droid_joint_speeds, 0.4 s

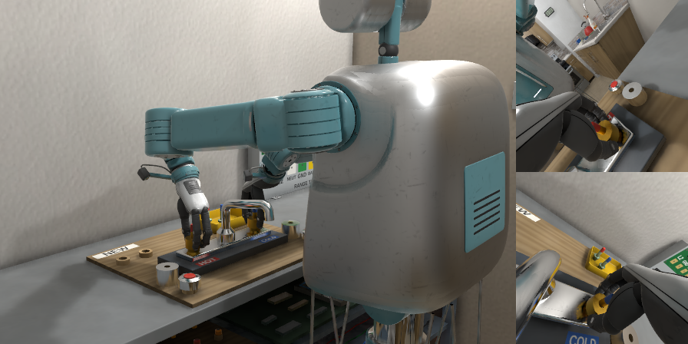R joints 68 20 -87 112 29 -106 107, 441 -61 71, 0 1 -100, 92 -39 0, 33, tips 13 21 124, 24 69 125, 6 70 125. L joints 87 14 -103 63 111 -104 -146, 445 141 70, -1 -1 -100, 97 -25 0, 33, tips 17 -22 125, 24 -70 126, 6 -69 125. Torso joints 355. Base. Camera -545 1053 546, 64 -73 -23, -75 -66 0

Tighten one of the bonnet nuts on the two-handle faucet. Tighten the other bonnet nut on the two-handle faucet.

[0.24, 0.63, -0.25, 0.30, 0.14, 1.48, -1.46, 0.59, 0.000, -0.007, 0.000, 0.000, 0.010, 0.000, 0.000, 0.009, 0.001, -0.13, 0.48, 0.25, 0.21, 0.41, 0.63, 1.38, 0.58, -0.001, 0.012, 0.000, 0.000, -0.011, 0.000, 0.000, -0.010, 0.000, 0.004, 0.000, 0.000, 0.000]
